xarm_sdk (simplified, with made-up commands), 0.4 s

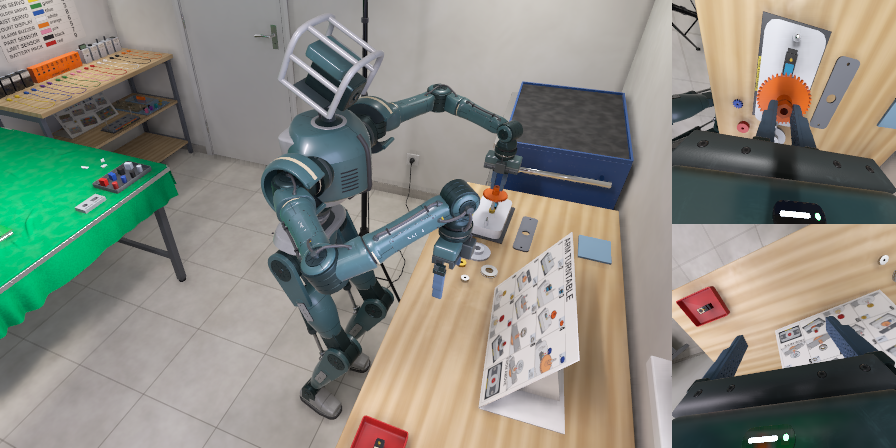R 487 -251 317, 0 0 -100, 0 100 0, 110. L 445 416 156, -1 0 -100, 100 5 -1, 19. Base. Camera 669 -992 1037, -42 67 -61, 86 51 -3
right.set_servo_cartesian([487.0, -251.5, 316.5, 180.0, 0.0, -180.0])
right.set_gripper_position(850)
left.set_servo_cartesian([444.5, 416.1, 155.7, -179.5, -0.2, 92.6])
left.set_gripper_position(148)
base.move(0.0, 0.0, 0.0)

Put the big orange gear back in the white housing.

right.set_servo_cartesian([486.9, -251.6, 316.5, 180.0, 0.0, -180.0])
left.set_servo_cartesian([444.9, 416.3, 149.3, -179.6, -0.2, 92.5])
left.set_gripper_position(0)
base.move(0.0, -0.1, 0.0)
